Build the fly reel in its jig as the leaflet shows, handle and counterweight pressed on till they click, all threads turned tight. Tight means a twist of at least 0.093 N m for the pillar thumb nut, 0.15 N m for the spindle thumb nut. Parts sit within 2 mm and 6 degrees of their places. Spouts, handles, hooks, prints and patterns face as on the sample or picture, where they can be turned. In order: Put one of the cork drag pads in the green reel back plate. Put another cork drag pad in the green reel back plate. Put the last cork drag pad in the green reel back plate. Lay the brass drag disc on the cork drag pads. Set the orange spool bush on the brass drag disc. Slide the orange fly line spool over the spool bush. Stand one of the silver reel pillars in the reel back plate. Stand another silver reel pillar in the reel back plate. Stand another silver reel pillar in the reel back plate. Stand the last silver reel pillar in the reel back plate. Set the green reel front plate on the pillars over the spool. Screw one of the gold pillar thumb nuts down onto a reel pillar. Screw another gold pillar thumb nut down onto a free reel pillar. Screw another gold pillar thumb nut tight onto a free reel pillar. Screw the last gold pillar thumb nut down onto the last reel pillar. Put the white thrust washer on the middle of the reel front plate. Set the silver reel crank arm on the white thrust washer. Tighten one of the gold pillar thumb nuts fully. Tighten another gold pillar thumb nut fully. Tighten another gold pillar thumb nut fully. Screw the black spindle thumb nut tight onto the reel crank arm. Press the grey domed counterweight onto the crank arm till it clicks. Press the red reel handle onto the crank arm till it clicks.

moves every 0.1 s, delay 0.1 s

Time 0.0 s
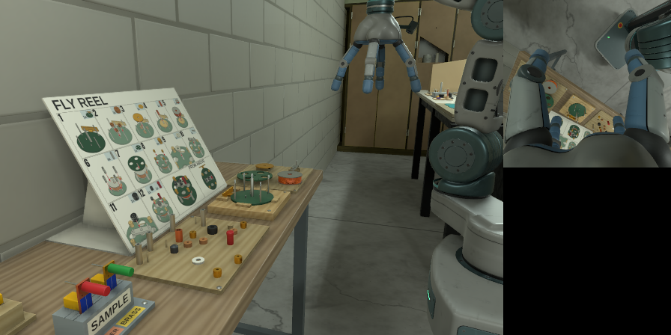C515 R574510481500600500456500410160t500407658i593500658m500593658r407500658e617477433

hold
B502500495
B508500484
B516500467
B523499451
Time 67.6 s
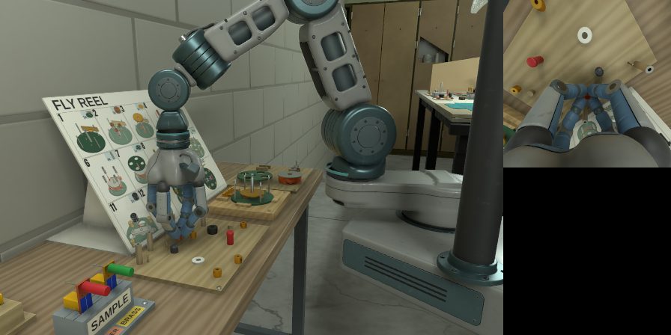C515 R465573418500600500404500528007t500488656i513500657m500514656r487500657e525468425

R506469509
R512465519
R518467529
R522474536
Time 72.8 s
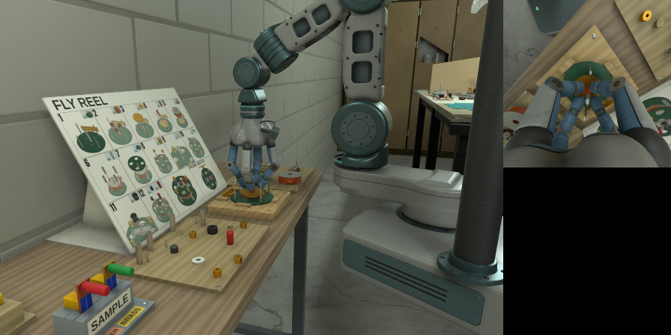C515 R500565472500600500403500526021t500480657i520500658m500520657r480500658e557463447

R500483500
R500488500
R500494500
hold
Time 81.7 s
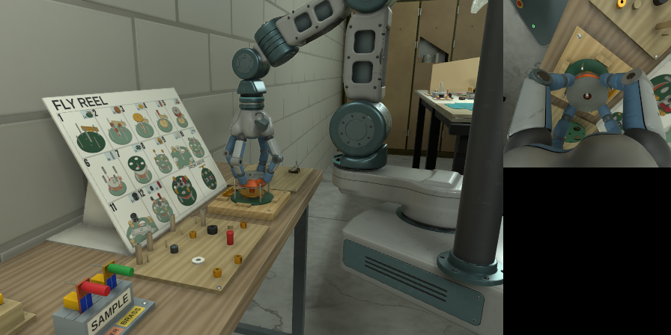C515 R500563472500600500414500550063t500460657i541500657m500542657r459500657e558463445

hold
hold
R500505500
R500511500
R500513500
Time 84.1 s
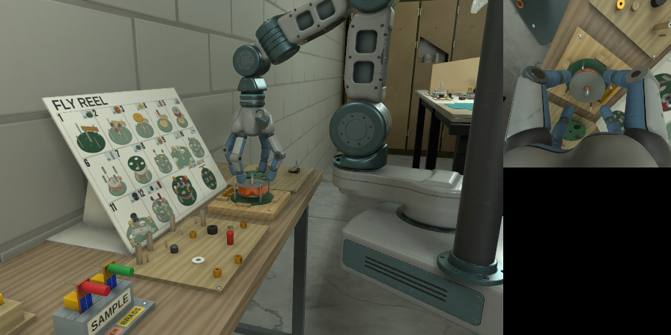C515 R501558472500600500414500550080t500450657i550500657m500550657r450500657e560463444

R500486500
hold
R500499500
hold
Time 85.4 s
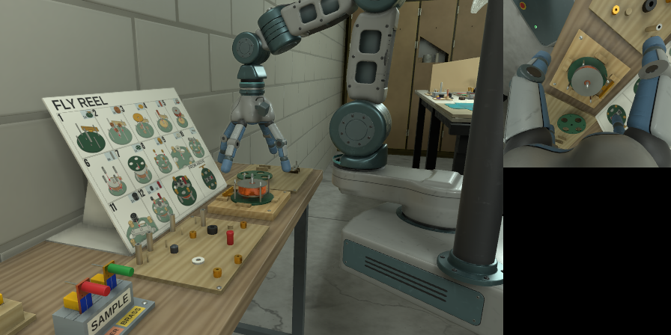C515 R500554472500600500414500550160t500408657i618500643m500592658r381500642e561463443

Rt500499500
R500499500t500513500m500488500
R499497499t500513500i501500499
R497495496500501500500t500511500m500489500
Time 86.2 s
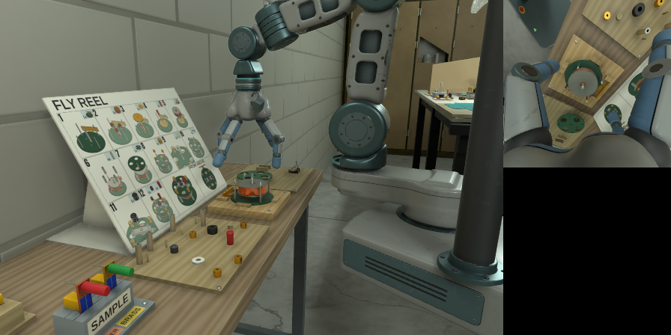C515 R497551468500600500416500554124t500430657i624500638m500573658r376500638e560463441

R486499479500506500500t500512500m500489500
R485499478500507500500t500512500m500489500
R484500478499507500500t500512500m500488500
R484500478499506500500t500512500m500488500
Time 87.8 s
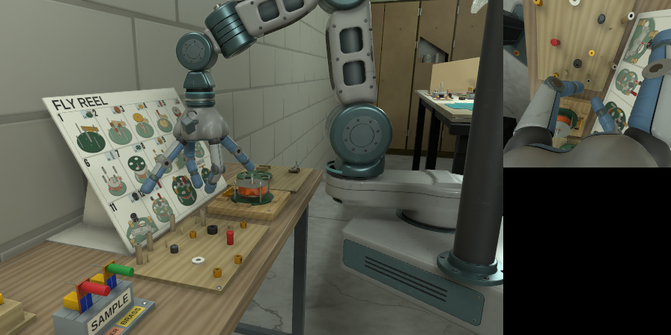C515 R474559437501600500437500578018t500483656i623500639m500519656r377500639e540464431

R499507499t500497501i501500499m500501502r499500499
R500504500
hold
hold
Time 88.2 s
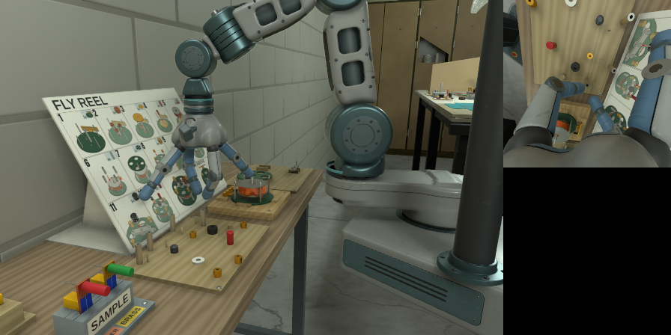C515 R474561436500600500438500578020t500480657i624500638m500519657r376500638e539464431

hold
R500507500
R500514500
R500520500
R500522500500500500500
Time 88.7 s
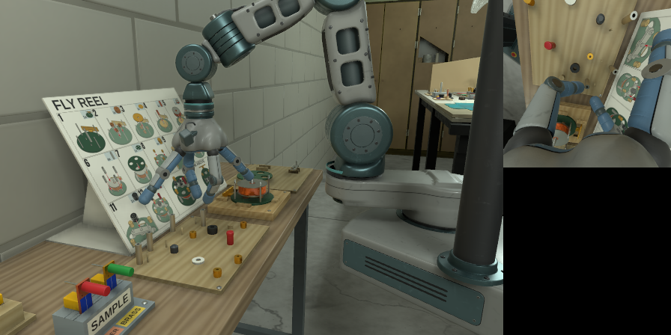C515 R474565436500600500438500578021t500480657i624500638m500520658r376500638e537465431

R501518500
R500511500
hold
R500501500
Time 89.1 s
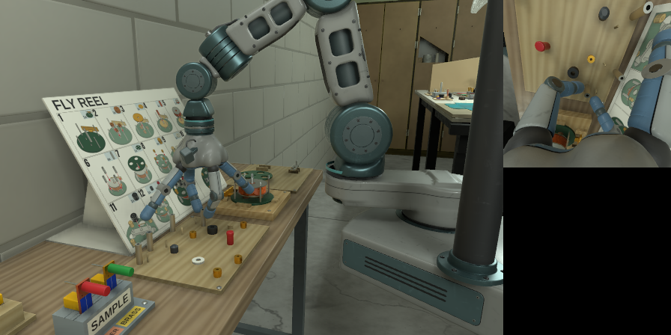C515 R474571436500600500438500578021t500480657i624500638m500520658r376500638e534465431

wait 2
Rt500504500m500495500
hold
Rt500504500m500495500
Rt500504500m500495500
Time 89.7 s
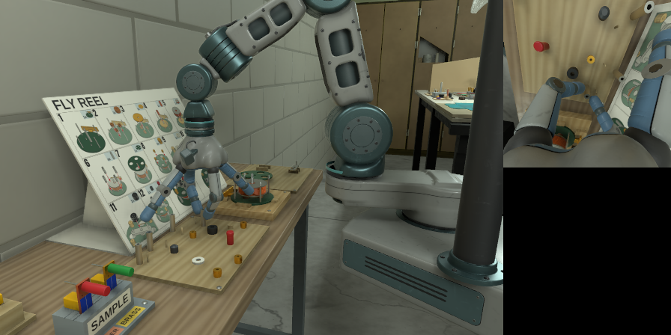C515 R474571436500600500438500578014t500483657i624500638m500516658r376500638e534465431

Rt500504500m500495500
Rt500504500m500495500
Rt500501500m500498499
Rt500503498i497500502m500494496r503500503
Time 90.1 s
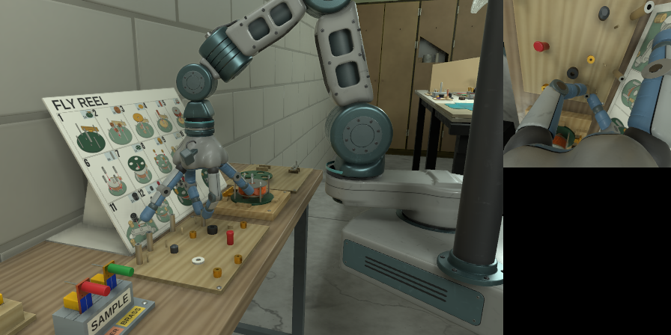C515 R474571436500600500438500578008t500486658i624500638m500513659r376500638e534465431

R500497500i494500505m500493496r507500506
R500492500t500505498i494500505m500492497
R501482502i495500504m500493497r507500506
R503470506500501500500i495500504r507500505
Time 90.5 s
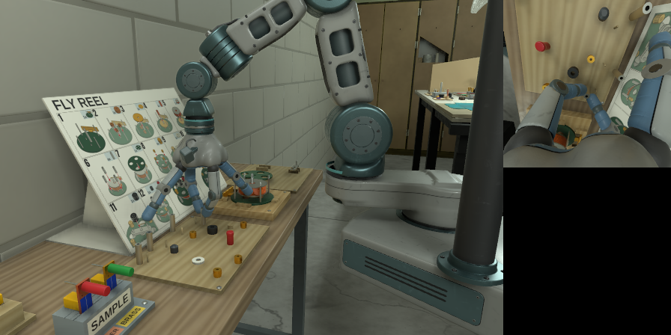C515 R474569436500600500438500578006t500487657i619500642m500512658r381500643e536465431

R507464515500502500500i495500504r507500505
R513464526500504500500
R518472536500505500500i495500504r505500503
R521484543500506499500i494500504r505500503
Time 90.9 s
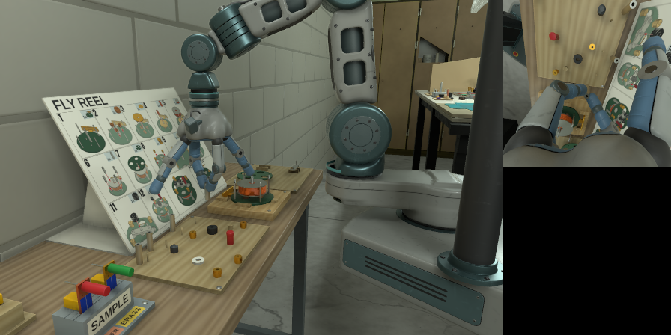C515 R478554444499600500441499581006t500487658i614500646m500512658r388500648e547463434

R522493545500506499500i494500504
R521498543500506499500
R517500535500505500500
R512500524500504500500
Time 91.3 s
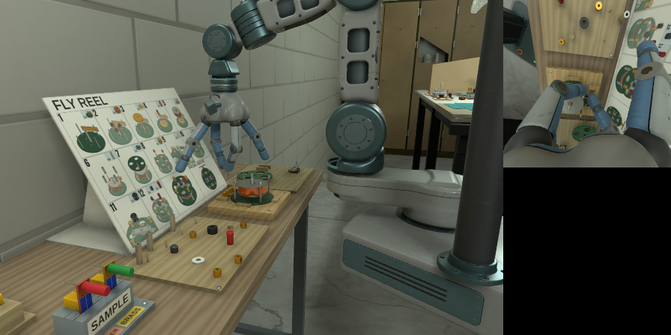C515 R487552462500600500448500585006t500487658i608500650m500512658r392500650e552463439

R507500514
hold
hold
hold
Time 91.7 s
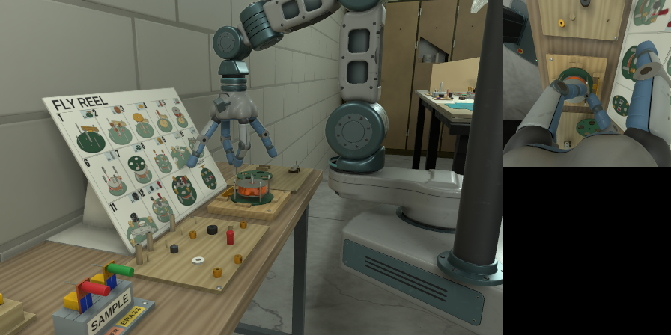C515 R490552467500600500450500587006t500487658i608500650m500512658r393500650e553463440

hold
hold
R500505500
R500510500
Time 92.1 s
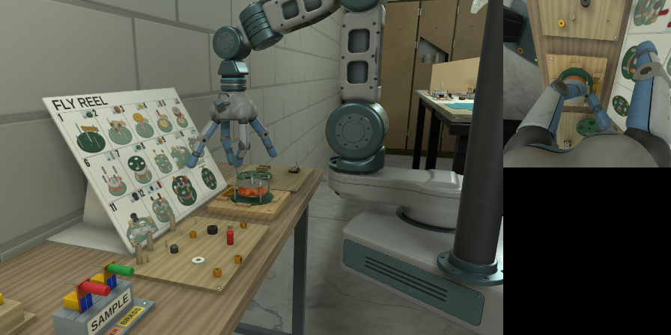C515 R490552467500600500450500587006t500487658i608500650m500512658r393500650e552463440

R500510501
R500507501
R500504500
hold
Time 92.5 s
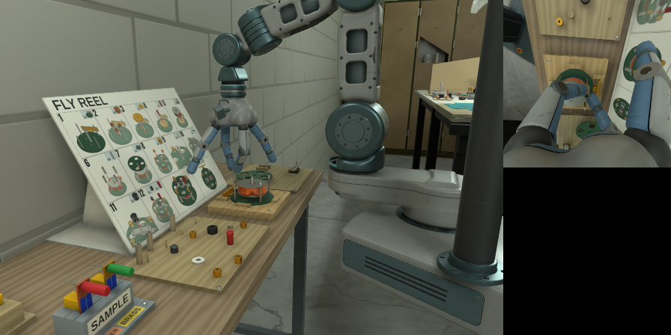C515 R490556467500600500450500587006t500487658i608500650m500512658r393500650e551463441

hold
hold
R500507500
R500514500
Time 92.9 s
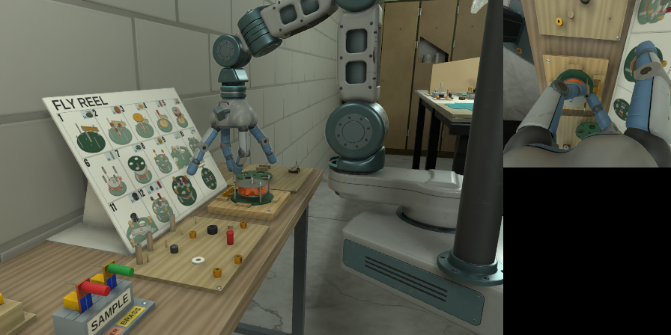C515 R490557467500600500450500587006t500487658i608500650m500512658r393500650e551463441

R500520500
R500522500
R500520500
R500515500
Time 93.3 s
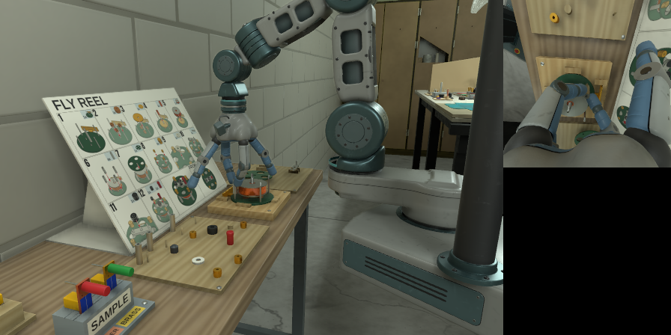C515 R490566467500600500450500587006t500487658i608500650m500512658r393500650e547464443

R501508500
hold
hold
Rt500502499m500497499
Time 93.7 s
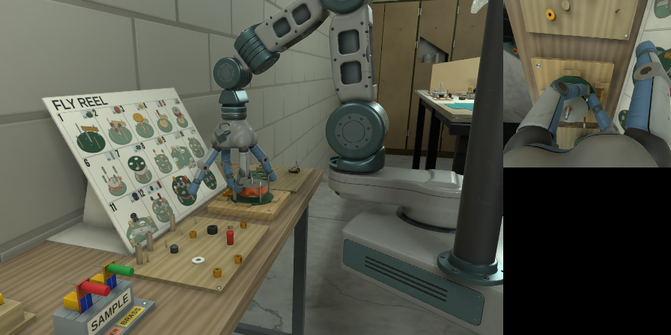C515 R490567467500600500450500587007t500486658i608500650m500513658r393500650e546464443

Rt500499500m500499500
Rt500498500m500502500
Rt500496500m500504500
Rt500496500m500505499
hold
Rt500499500i508500495r492500495
Ri512500492r489500492
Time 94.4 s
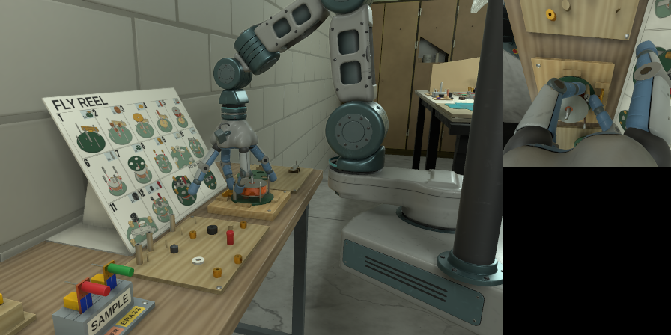C515 R490568467500600500450500587016t500482658i608500650m500517657r393500650e546464443

R500497500i513500491r488500491
R500492500i509500492r490500492
R497486497500499500500i506500495r493500494
R492480491500497500500
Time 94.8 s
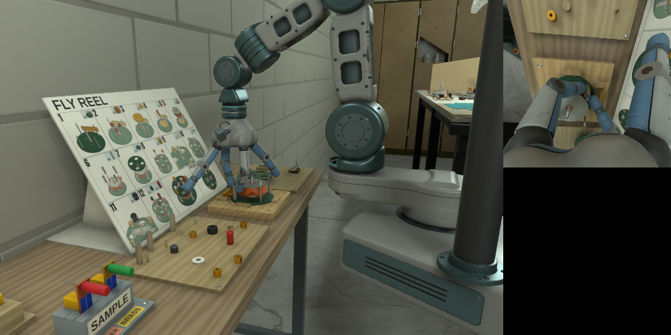C515 R490565467500600500450500587017t500482658i621500641m500518657r380500641e547464442

R484481481500494500500i502500498
R475489469500491500500
R470497462500488500500r499500499
R468500459500487500500
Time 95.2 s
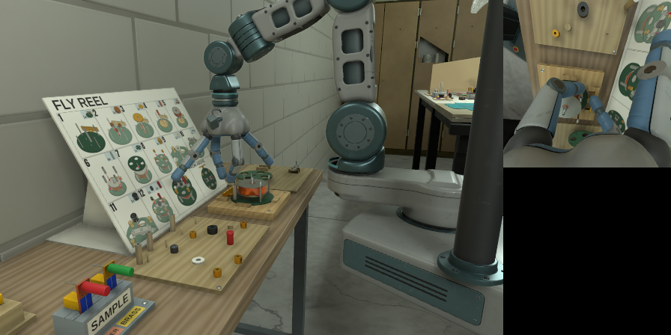C515 R482559458500600500441500581017t500482658i623500639m500518657r377500638e543464438

R468500460500487500500
R468500460500488500500
R470501461500488500500
R472501464500489501500
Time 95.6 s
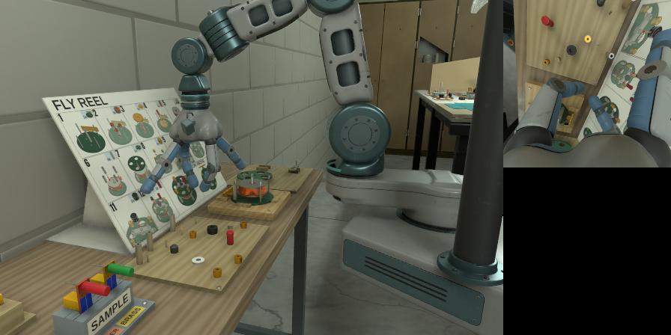C515 R468559440501600500427500569017t500482658i624500639m500518657r376500638e532466433

R478502472500491501500
R485504482499494501500
R492504491499497500500
hold
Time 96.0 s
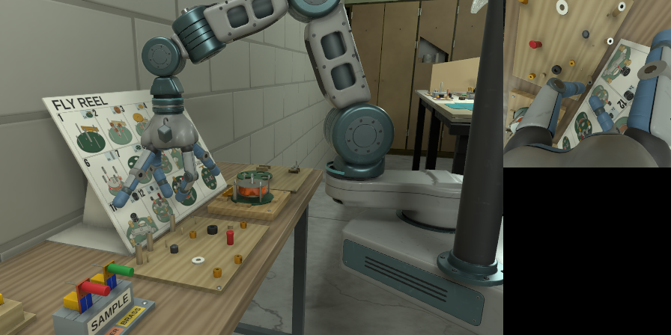C515 R460561430500600500420500560017t500482658i624500639m500518657r376500638e526468429

R500500499
R501500500500500501500
hold
hold
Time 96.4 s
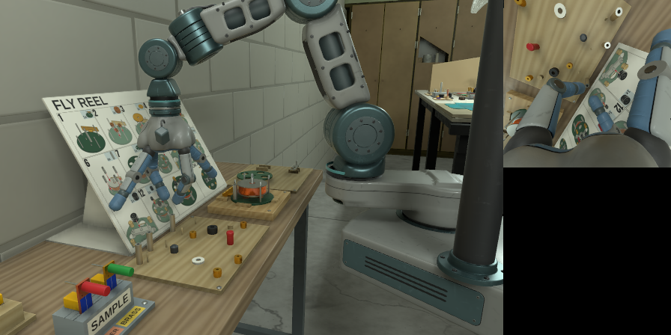C515 R459561429500600500420500559017t500482658i624500639m500518657r376500638e526468429

R500507501t500497500m500503500
R500514501
R500520500t500498500
R500521500
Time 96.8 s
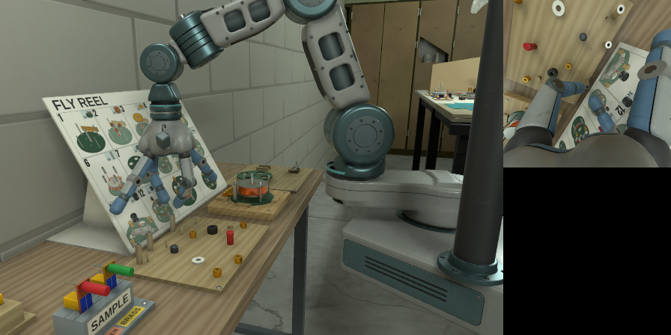C515 R459565430500600500420500560021t500480658i624500638m500520657r376500638e524469429

R500517500
R500511500
R500505500
hold
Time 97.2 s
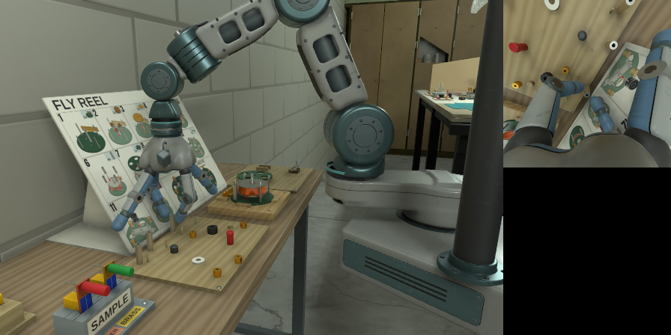C515 R459571430500600500420500560022t500480658i624500639m500521657r376500638e522470429

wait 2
Rt500505500m500495500
hold
Rt500505500
Rt500505500m500495500
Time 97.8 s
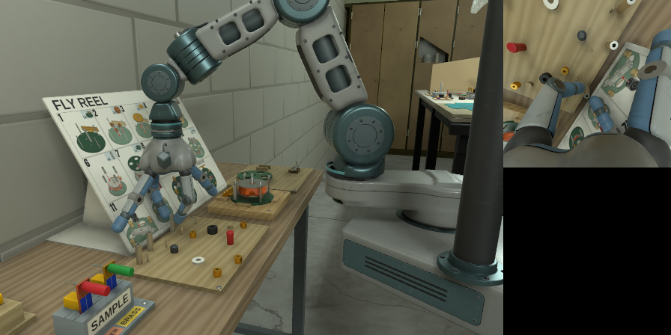C515 R459571430500600500420500560014t500484658i624500639m500517657r376500638e522470429

Rt500505500m500495500
Rt500505500m500495500
Rt500501499m500499499
Rt500504498i499500501m500494497r501500501
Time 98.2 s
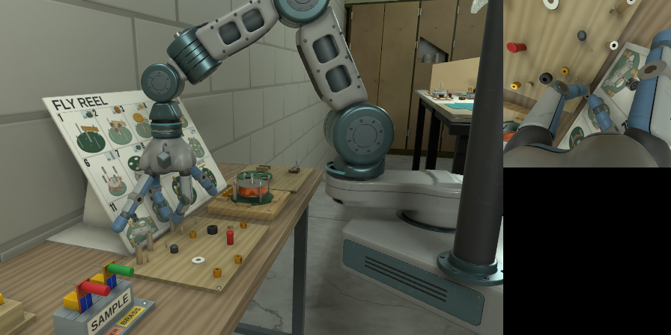C515 R459571430500600500420500560007t500488658i624500639m500514658r376500638e522470429

R500497500t500504497i496500504m500493496r504500503
R500491500t500505498i494500505r505500504
R504481503500498500500i494500505r505500505
R510469507500494500500t500504498i495500504r504500503
